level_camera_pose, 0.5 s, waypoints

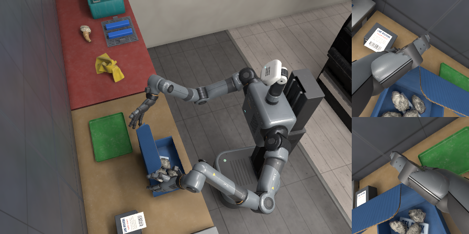R -174 1241 788, 23 46 -86, -84 54 7, 50, tips 94 75 65, 33 142 98, 6 142 111, -19 117 116. L -89 1241 530, -33 46 82, 64 -54 55, 49, tips 93 -76 65, 33 -140 100, 6 -142 111, -20 -125 113. Base. Camera 2343, -2 83 56, 100 2 0
R456810447523546414416554507050t500500500i500500500m500500500r500500500 L478810382467546582564446555049t500500500i500500500m500500500r500500500 B500500500

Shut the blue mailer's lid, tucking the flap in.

R457810446522546414417555507050i500501499 L477810384467546583563445555049i500499499
